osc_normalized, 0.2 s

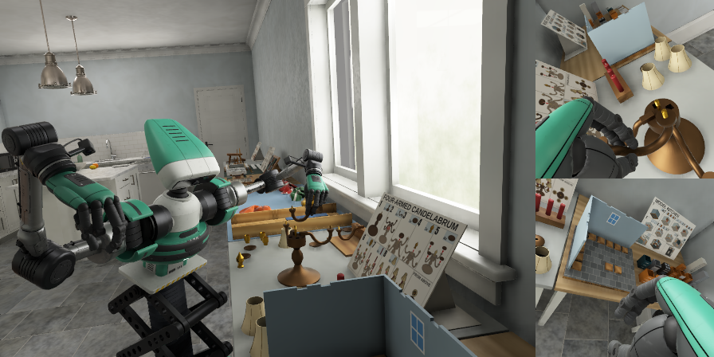R 465 -503 351, -1 0 -100, 96 27 0, 27, tips 15 26 124, 24 68 126, 7 68 126, -10 40 67, -21 39 59. L 496 254 213, -15 -17 -97, -67 74 -3, 3, tips 15 -37 124, 24 -54 125, 6 -56 125, -11 -43 56, -22 -41 51. Base. Camera 1044 -833 538, -54 83 -16, 84 54 -8

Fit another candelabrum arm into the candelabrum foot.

[0.000, 0.000, 0.000, 0.000, 0.000, 0.000, 0.45, 0.000, 0.000, 0.000, 0.000, 0.000, 0.000, 0.000, 0.000, 0.000, 0.000, 0.000, 0.000, 0.000, 0.000, 0.000, -0.098, -0.264, 0.090, -0.015, 0.010, 0.000, 1.00, 0.000, 0.000, 0.000, 0.000, 0.000, 0.000, 0.000, 0.000, 0.000, 0.000, 0.000, 0.000, 0.000, 0.000, 0.000, 0.000, 0.000, 0.000]
